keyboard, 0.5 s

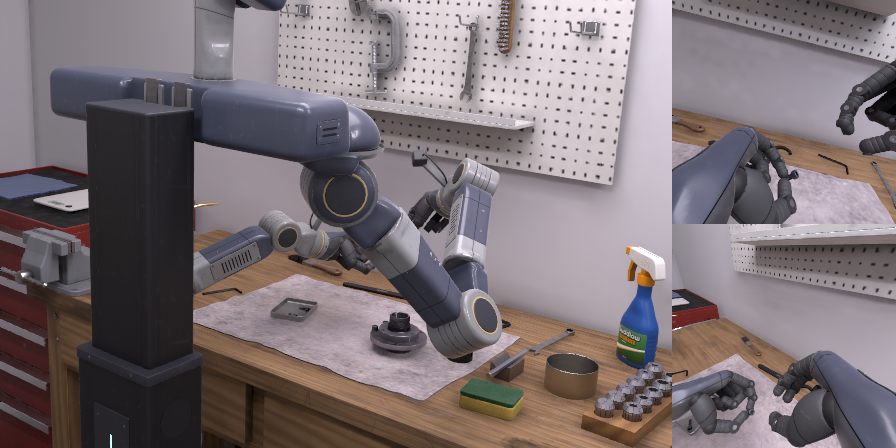R 163 460 1682, -53 81 23, 20 -15 97, 17, tips 15 31 124, 24 63 125, 6 63 125, -10 40 66, -22 39 60. L 108 548 1714, 79 60 -8, -21 16 -96, 0, tips 18 -37 105, 20 -53 108, 6 -45 65, -10 -42 57, -22 -41 52. Base. Camera 677, 1 26 97, 100 -4 0

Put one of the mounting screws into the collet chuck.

R> a11 f17 w6 q1 L> d18 r19 s8 k1 q1 l2
